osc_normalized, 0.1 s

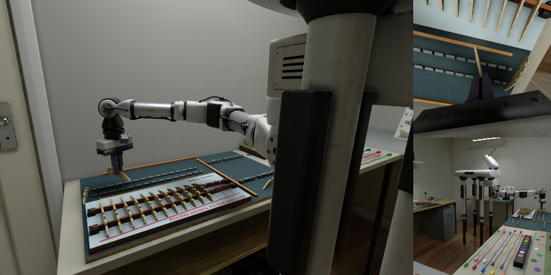R 791 241 88, 0 0 -100, -42 91 0, 4. Base. Camera -5 346 388, 84 -49 -24, -51 -86 0

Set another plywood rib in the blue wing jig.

[-0.081, -0.110, -0.001, 0.002, -0.005, 0.292, 1.00, 0.000, 0.000, 0.000]
